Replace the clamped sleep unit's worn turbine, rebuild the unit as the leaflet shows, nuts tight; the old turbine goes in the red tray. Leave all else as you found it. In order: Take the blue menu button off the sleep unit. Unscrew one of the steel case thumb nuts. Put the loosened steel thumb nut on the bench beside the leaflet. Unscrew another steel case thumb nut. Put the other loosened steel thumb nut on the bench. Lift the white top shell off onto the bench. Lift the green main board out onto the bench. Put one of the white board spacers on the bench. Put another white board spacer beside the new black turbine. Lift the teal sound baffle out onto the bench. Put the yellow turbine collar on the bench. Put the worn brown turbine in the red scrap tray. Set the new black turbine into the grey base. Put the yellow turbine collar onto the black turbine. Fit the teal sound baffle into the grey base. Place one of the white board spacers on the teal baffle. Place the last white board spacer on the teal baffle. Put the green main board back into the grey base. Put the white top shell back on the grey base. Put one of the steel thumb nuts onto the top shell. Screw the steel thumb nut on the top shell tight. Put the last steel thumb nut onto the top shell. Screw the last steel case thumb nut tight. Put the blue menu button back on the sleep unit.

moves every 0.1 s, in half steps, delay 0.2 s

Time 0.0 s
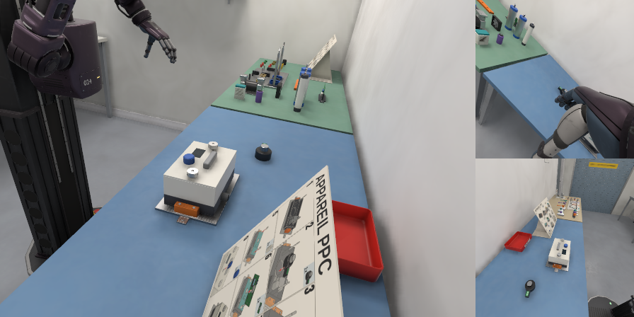C530 R438559514500600500599500485081t513490603i518589604m503590605r489590602l476588586e405487456

hold
R500496500
R500482500e500482500
R500464503e500464500
R500450503e500452500
R500442503e498452497
R500448500e498454497
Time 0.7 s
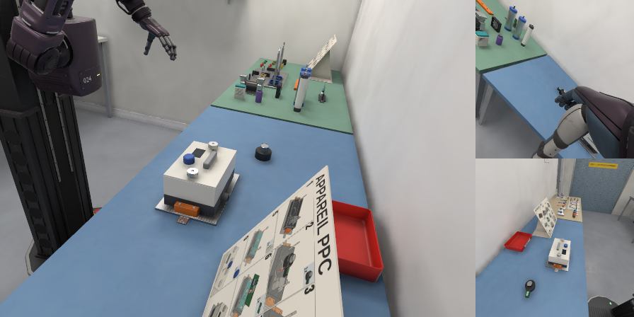C530 R438554514500600500599500485081t513490603i518589604m503590605r489590602l476588586e405481456

R498454501e499456498
R498458501e501456502
R500460503e502456503
R501472502e505460506
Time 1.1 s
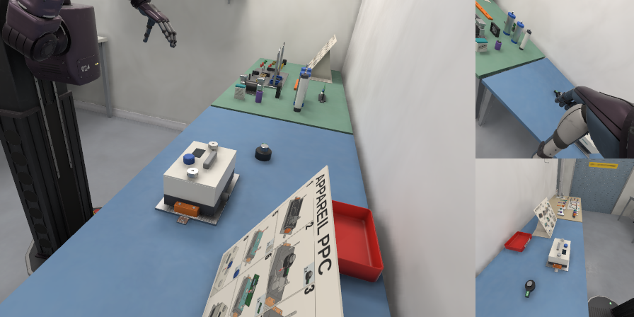C530 R438544514500600500599500485081t513490603i518589604m503590605r489590602l476588586e405472456

hold
hold
hold
hold
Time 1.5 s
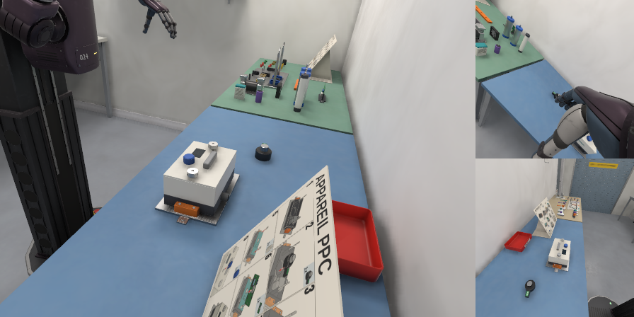C530 R438539514500600500599500485081t513490603i518589604m503590605r489590602l476588586e405467456

hold
B502500498
B510497487
B522493470
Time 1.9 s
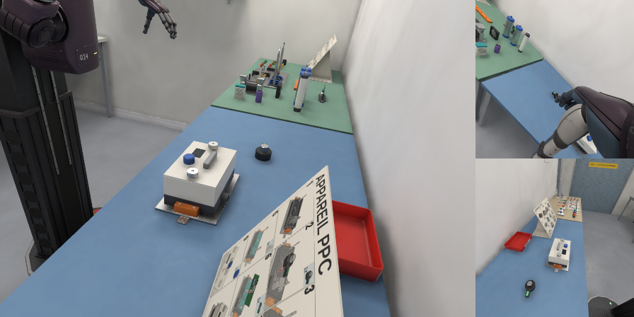C530 R439539514500600500599500485081t513490603i518589604m503590605r489590602l476588586e405467456

B534489453
B542486442
B546485438
B543486442
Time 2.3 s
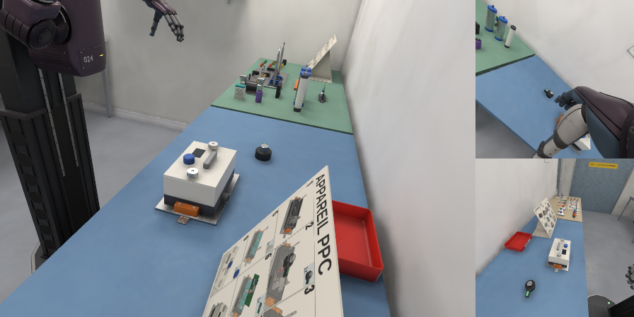C530 R452539497500600500596500472081t513490603i518589604m503590605r489590602l476588586e412467444

B535488452
B524492466
B511496484
hold
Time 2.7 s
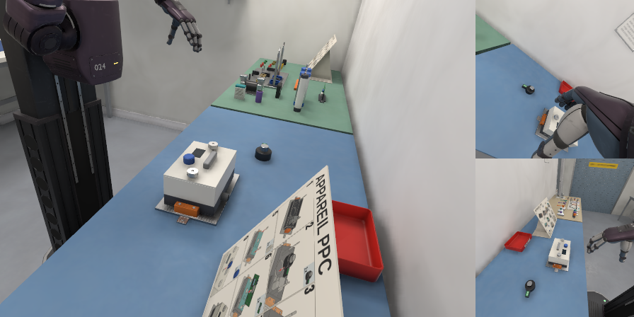C530 R466539474500600501591501458081t513490603i518589604m503590605r489590602l476588586e417467428

hold
hold
hold
hold
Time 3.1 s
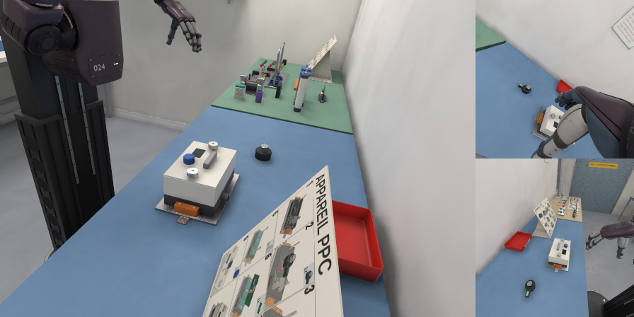C530 R465539475500600500591500458081t513490603i518589604m503590605r489590602l476588586e417467428

hold
hold
hold
hold
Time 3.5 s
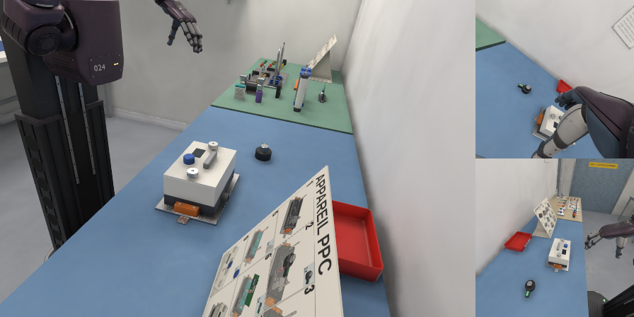C530 R465539474500600500591500458081t513490603i518589604m503590605r489590602l476588586e417467428

Ri499500500m500490501r500495501l500499500
Ri497500500m500463490r500472498l501485506
Ri496500500m501450470r501448478l504459500
Ri496500500m502461461r502452460l506447479
Rm502481469r501472457l504461462
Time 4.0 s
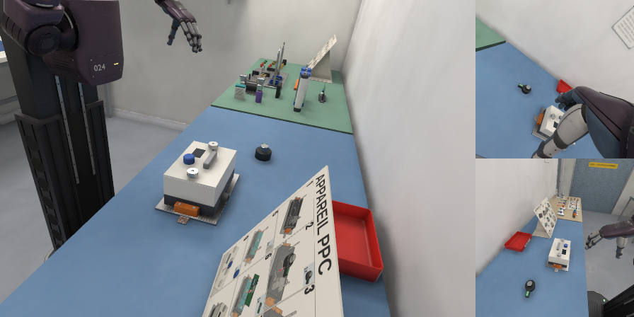C530 R465539474500600500591500458075t513490603i516589604m503566602r490573603l477580589e417467428

Rm501496486l502484465
Rm500498494r501499492l500500483
Rm500500496r500500498l500500494
Rr500500498l500501498
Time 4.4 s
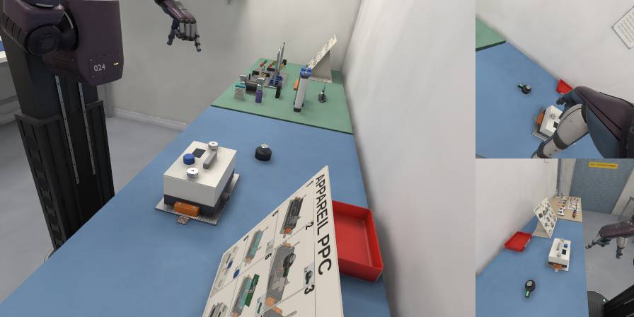C530 R465539474500600500591500458060t513489603i513588604m505537566r491534558l482532554e417467428

R498502504504502502500l501500498
R492506506511506507500
R487510510518510514500e505504486
R482514516529514521500l500500499e504506482
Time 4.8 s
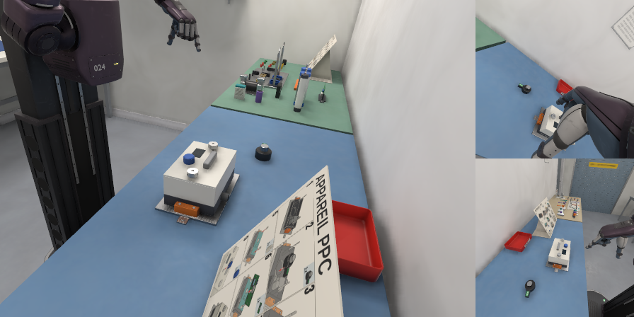C530 R465539474499600502590502457060t513489603i513588604m505537563r491533556l482533551e418467427

R477514523538520526500e505510473
R472510529547526531500e508514465
R471504538556530535500e509516460
R473494544562536540500e511520456
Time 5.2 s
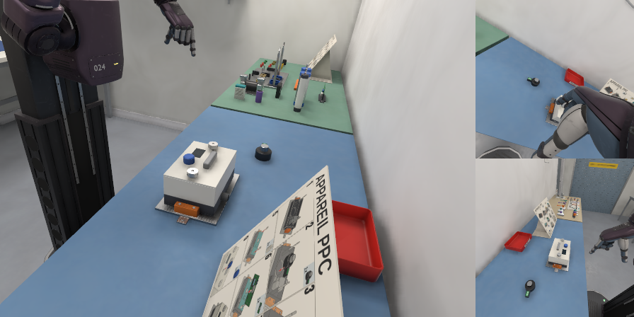C530 R460542479486596524583524450060t513489603i513588604m505537563r492533556l482533550e419469422

R478482550569544545500e510524451
R488464553575552550500e512528447
R501448550580558554500e511532443
R522432541586566557500e509538440
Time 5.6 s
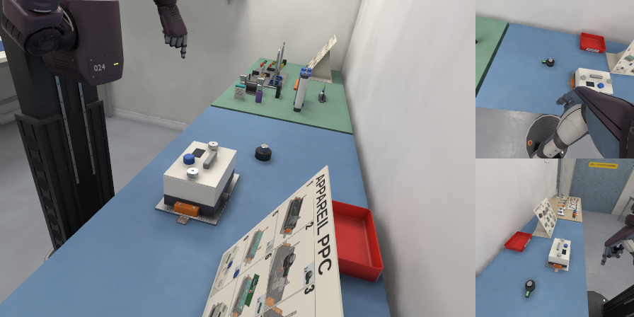C530 R455539489475570567556567451060t513489603i513588604m505537563r492533556l482533550e421473413

R544420527587572562500e507542438
R569414507587578566500e506546437
R592416481588584571500e503550436
R611428451585588576500e499554437
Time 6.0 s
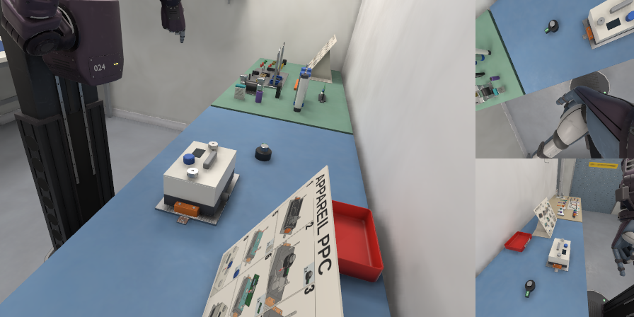C530 R461523497499512599506599488060t513489603i513588604m505537563r492533556l482533550e422481402

R624448418584592581500e496556437
R627476390581592584500e492556441
R624508367576592588500e488558443
R612540351572590588500e486560447
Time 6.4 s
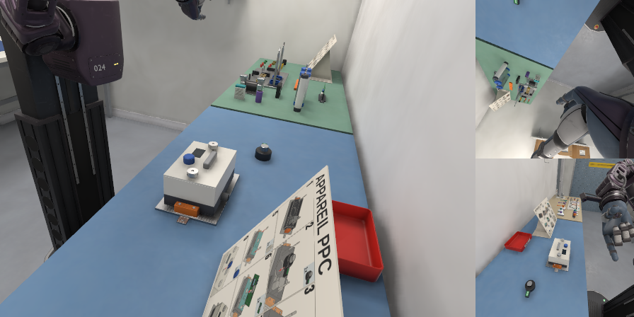C530 R486509484562474574469578553060t513489603i513588604m505537563r492533556l482533550e421491390

R593570340569590591500
R565598337562586592500
R535618343557582592500e475550459
R506630355553576593500e473548463
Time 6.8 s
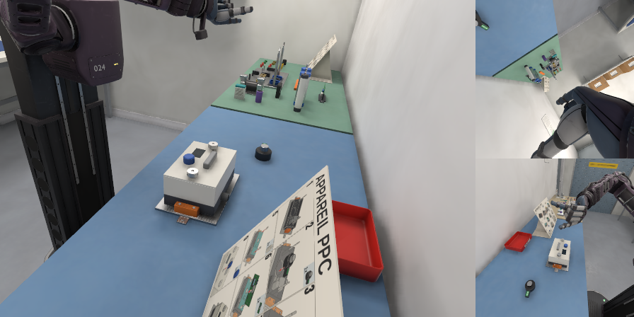C530 R508520451599504514486523596060t513489603i513588604m505537563r492533556l482533550e418502380

R476632379548568590500e474548467
R452626403542558586500e472542471
R436616425541550582500
R428600447539542576500
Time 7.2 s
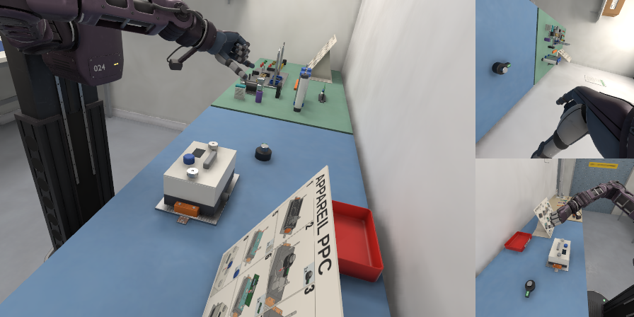C530 R507547422575564480532492594060t513489603i513588604m505537563r492533556l482533550e412512373

R426582464535536567500
R432564477528528559500
R439548487525522549500
R448534495521516540500
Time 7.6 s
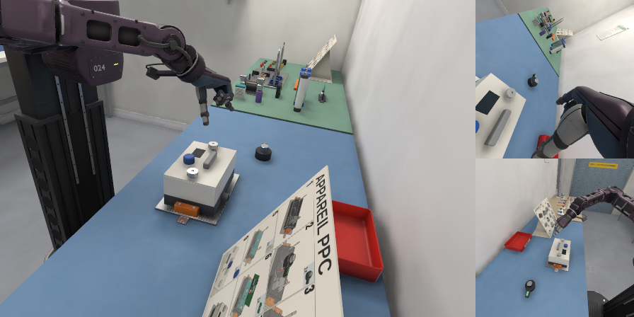C530 R492568412528595487561493579060t513489603i513588604m505537563r492533556l482533550e408518369

R459522499516512530500
R474514503510506520500
R488506501
R497502502
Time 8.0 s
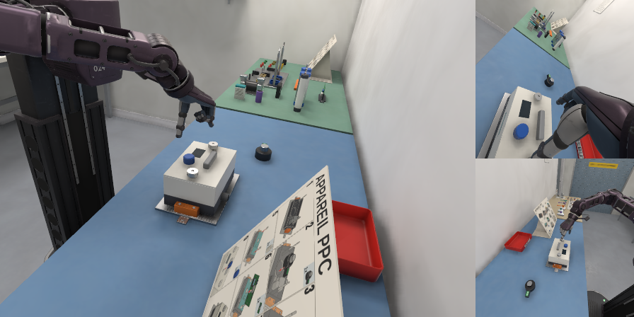C530 R481575410502600499570499571060t513489603i513588604m505537563r492533556l482533550e405521368

R500498503500500500500
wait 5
R499498506
hold
hold
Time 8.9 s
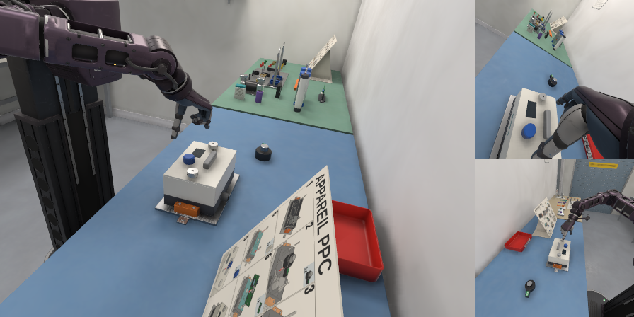C530 R480575410500600500570500571060t513489603i513588604m505537563r492533556l482533550e405521368

hold
R497514502t500505501i500495501
R497532502t500510499i500489495
R496550501t500512496i500488492
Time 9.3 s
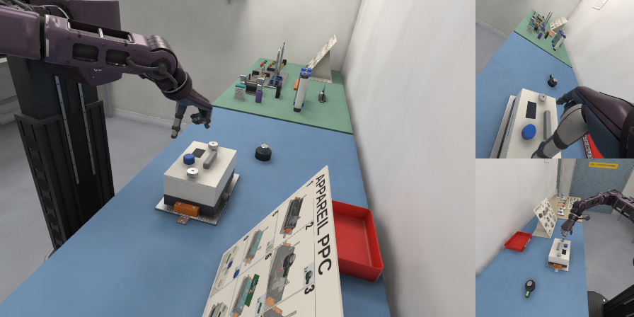C530 R480576411500600500570500571059t513490603i513586605m505537563r492533556l482533550e405521368

R496558501500502500500t500513489i500491489
R494552502t500511488i500491489e504518499
R495538504t500511490i500491493e506510501
R498522504t500509499i501491498m500500499r500501499
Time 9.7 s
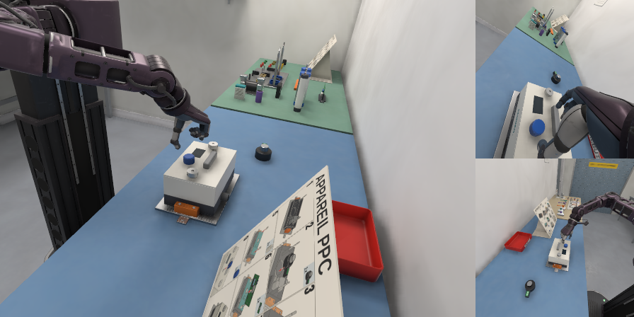C530 R479586411500600500571500571035t513507595i513571595m505537563r492533556l482533550e406526367

R500512503t500500499i500499499m500499500r500501500
Rt501507498i501494498m500500499
Rt500501498i500501499m500500501
hold
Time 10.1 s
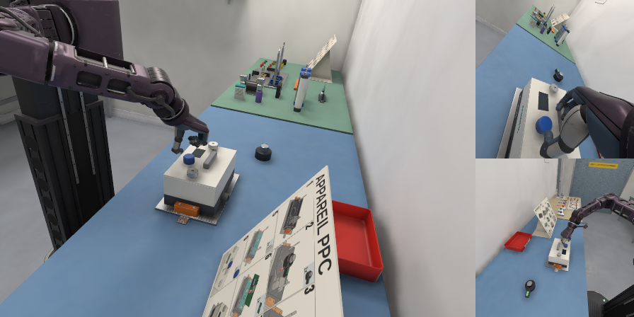C530 R479590411500600500571500571025t513513592i513564591m505536562r492534555l482533550e406526367

hold
R498512501
R498526501498500501500
R498534501
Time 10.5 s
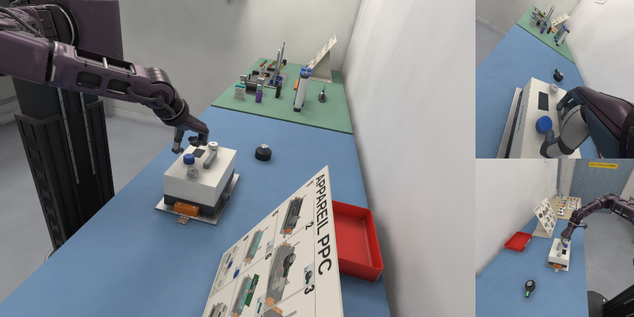C530 R479590411500600500571500571024t513515591i513565591m505537563r492534556l482533550e406527367

R498530501
R498526501
R498520501
R498512501
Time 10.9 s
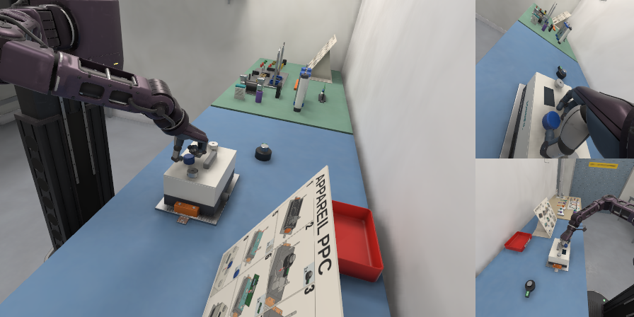C530 R479596410500600500571500571024t513514591i513565591m505537563r492534556l482533550e408530367

hold
hold
Rt501504500i501495500
hold
hold
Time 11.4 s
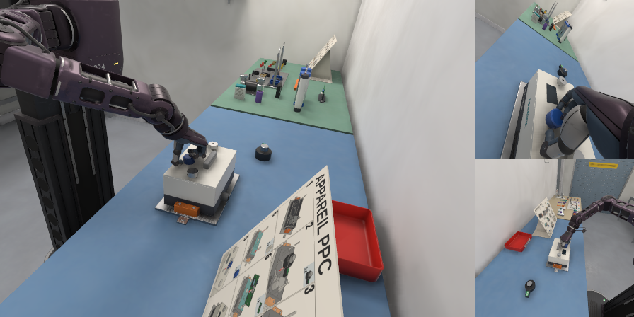C530 R479598410500600500571500571023t513515591i514564591m505537562r492534556l482533550e408531367

Rt500502500i500495500
Ri500495500
Rt500502499i500498500
Rt501503500i500501500
Rt501504500
hold
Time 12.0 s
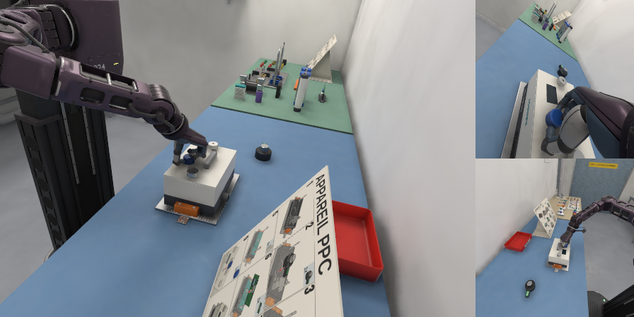C530 R479598410500600500571501571015t514521590i514559592m505537562r492534556l482533550e408531367

Rt500503500
Rt501510496i502487495m500500499r500500499l500500499
Rt502522488i505477486m500500497r500500497l500500498
Rt503526484i506474482
Rt504528482i507473480m500500497l501500498
Rt504529481i507472479m500500497r500500498l501501498
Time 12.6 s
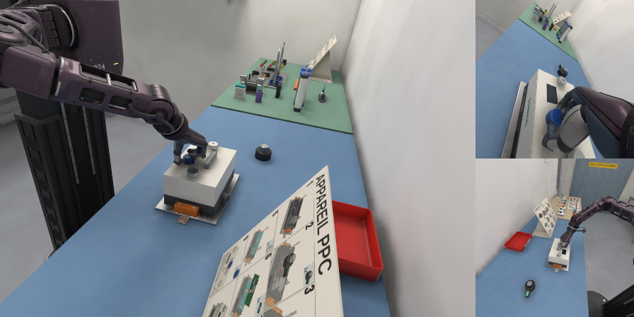C530 R479598410500600500571500571011t515524590i514558591m505537561r492534554l482533549e408531367

Rt504529480i507471478r500500498
Rm500500497r500500498l500500498
Rr500500498l500500498
R501500504
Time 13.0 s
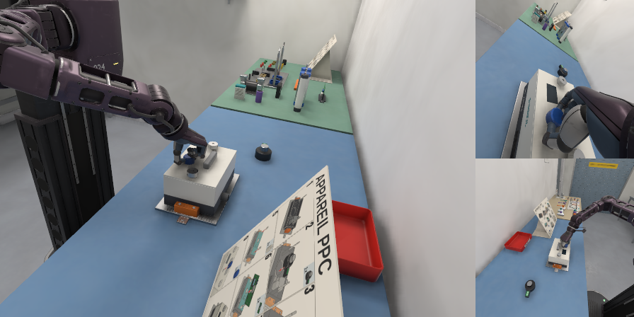C530 R479598410500600500571500571010t515525590i514560591m505537557r492534551l482534546e408531367

Ri507469477m500500498r500500498l500500498
hold
hold
R501498504i507469477m500501498r500501498l500501499
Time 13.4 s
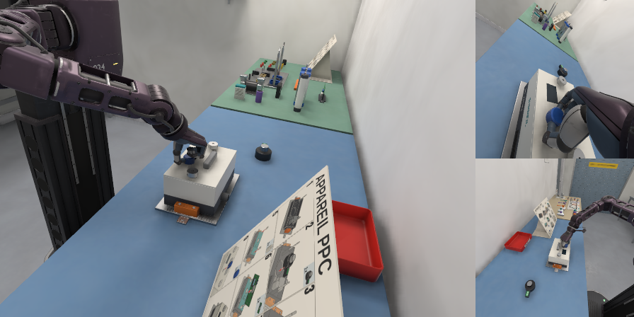C530 R479598410500600500571500571010t516526590i514560591m505537555r492534549l482534544e407531367

R501494504
R501490504
R499488506
R498486507
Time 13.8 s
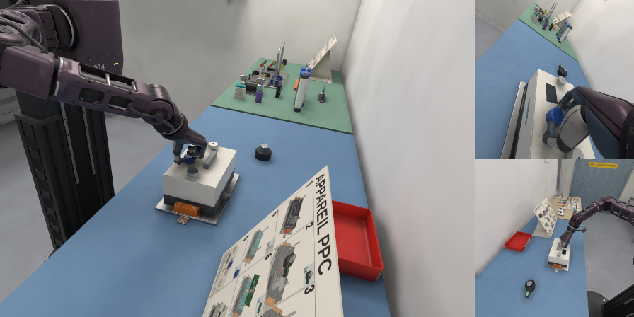C530 R479598410499600500571501571010t516526590i514560591m505538553r492535547l482535543e407530367

R499482506
R500486503t501523485i506470480r500501499l500501499
R500488503500498500500t500521487i506472482
R500488503t499517490i505474486m500500499
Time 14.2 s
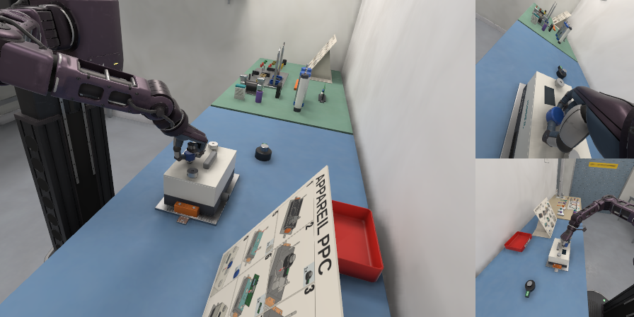C530 R479595410500600500571501571010t516527590i514561592m505538553r492535547l482535543e407529367

R500488503t499513493i504478489r499501499
R500486503t499510494i504481491
R500482503t499513493i503483491
R500482503
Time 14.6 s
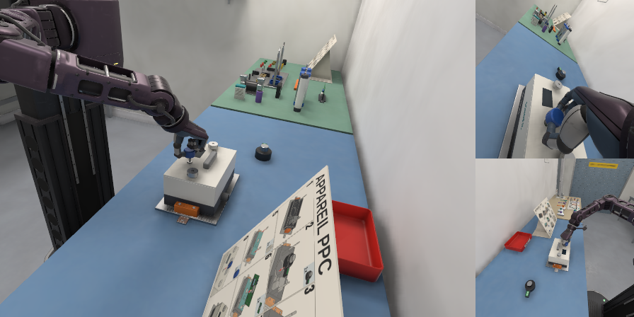C530 R479593410500600500570500571011t515524590i515558592m505538552r491536546l481536542e407529367

hold
hold
hold
R486492501t500513495i503486493m500500501r500500501e483490495
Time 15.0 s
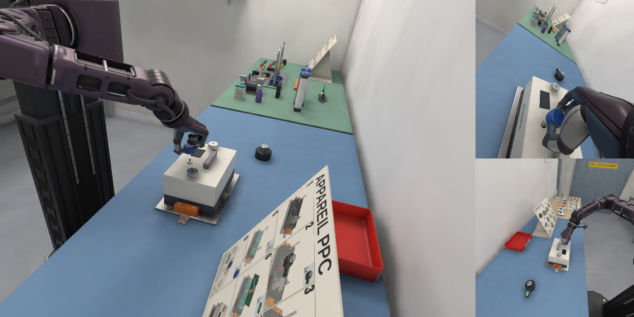C530 R479591410500600500570500571012t514523590i514558592m505538552r491536546l481536542e406528367

R468488497t500510496i503488494e467488490
R440498491t500508497i502490495e445494485
R419514487t500507498i502491496
R404530484t500506498i501492496
R399538485t500507498i501491496
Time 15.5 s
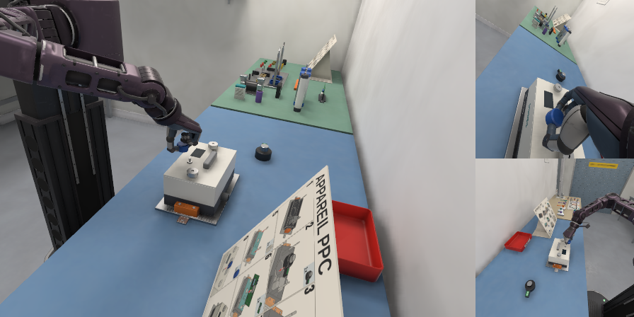C530 R471590409500600500570500571012t514523590i515558592m505538553r491536547l481536542e397527364

R407542489t500508497i501490495
R421544490t500509497
R449550494t501510497i502489495
R475560497t500506498i501493497
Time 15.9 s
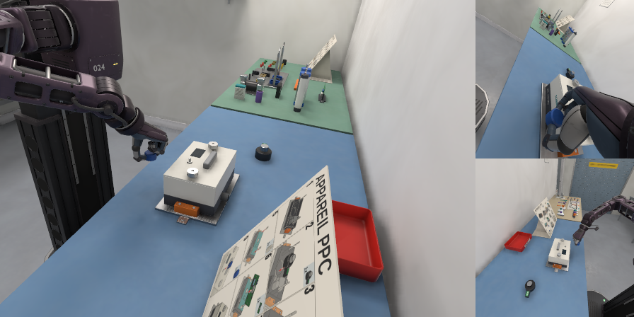C530 R452598406500600500570500571012t514523590i515557592m505538553r491536547l481536542e379532363

R492576499t500504499i501494498
R498582501
R500574503
R501558502t500505498i501493497
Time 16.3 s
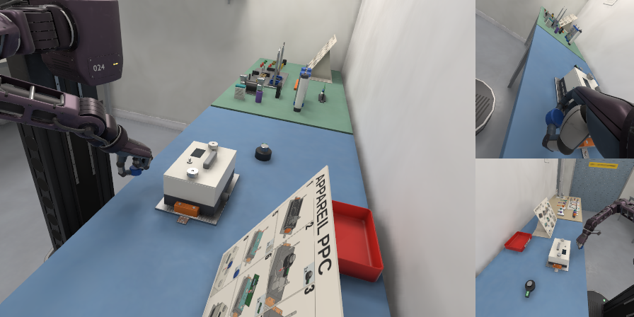C530 R447611405500600500570500571012t514523590i515557592m505538553r491536547l481536542e380537363

R501538502t501507498i501492496
R500524503t500504499i500495498
hold
R500504503
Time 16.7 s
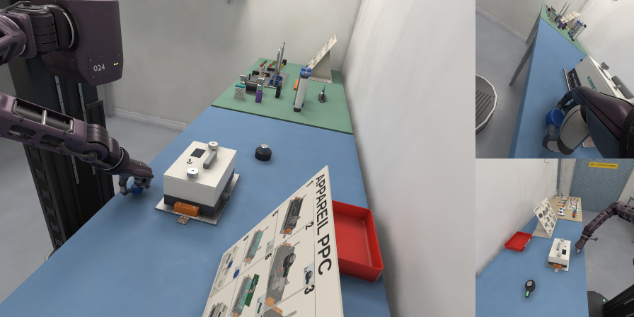C530 R447622405499600500570500571012t514523590i515557591m505538553r491536547l481536542e383541363

hold
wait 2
Rt500502500i500497499
Rt501500500i500499500
R501498502t500498500i500502500
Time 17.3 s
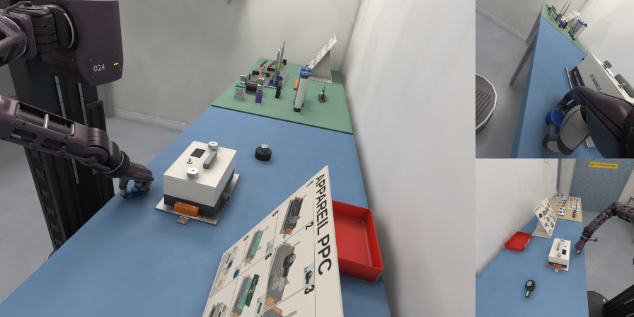C530 R447623405500600500570500571013t514522590i514557592m505538553r491536547l481536542e384541363

Rt499496501i499504500
Rt498491500i499508499m500499502r500500501l500499502
Ri499508500m500499506r500498505
Ri500505500m500498506r500499503l501498505
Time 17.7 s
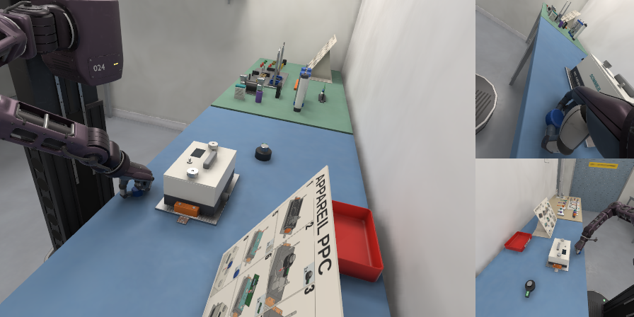C530 R447622405499600500570500571017t514519591i514560592m505538553r491536547l481536542e384541363

Rt500499500i500501500m500499506r500498505l501498505
Rm500500504r500499504
Rm500501503l500500502
R500494503l500500501
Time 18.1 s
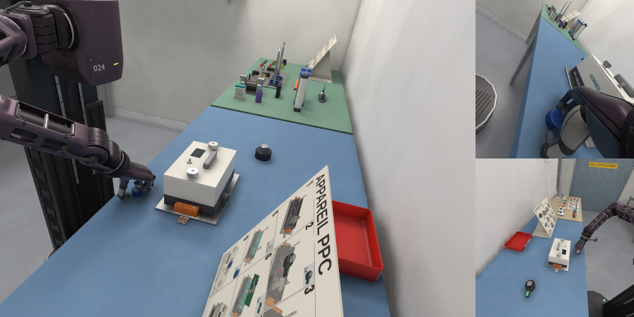C530 R447622405500600500570500571026t513513591i513566592m505536560r491534552l482533547e384541363

R500484503m500500501r500500502l500500501
R500474503
R500468503l501500501
R500464503
